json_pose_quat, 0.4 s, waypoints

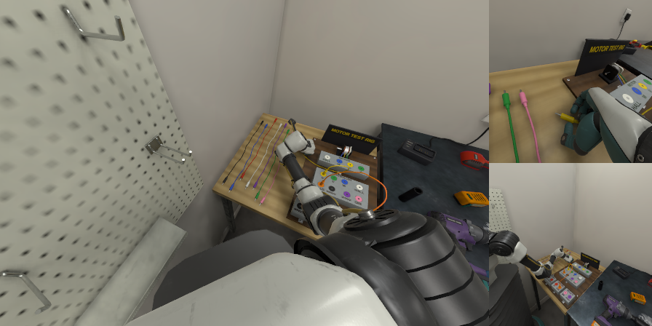R 491 -526 -1, 38 -7 -92, -17 -99 0, 10, tips 17 29 106, 18 65 108, 6 44 75, -10 40 66, -21 39 60. Base. Head -22 53. Camera 62 -32 666, 55 -22 -81, -37 -93 0
{"arm": {"position": [0.491, -0.526, -0.001], "rotation": [0.017, 0.977, -0.082, 0.195], "gripper": 0.010, "thumb": [0.017, 0.029, 0.106], "index": [0.018, 0.065, 0.108], "middle": [0.006, 0.044, 0.075], "ring": [-0.010, 0.040, 0.066], "little": [-0.021, 0.039, 0.060]}, "base": [0.000, 0.000, 0.000], "head": [-0.382, 0.931]}

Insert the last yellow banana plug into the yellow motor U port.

{"arm": {"position": [0.490, -0.526, -0.005], "rotation": [0.016, 0.977, -0.082, 0.195], "gripper": 0.005, "thumb": [0.017, 0.034, 0.107], "index": [0.019, 0.060, 0.108], "ring": [-0.010, 0.040, 0.065]}}
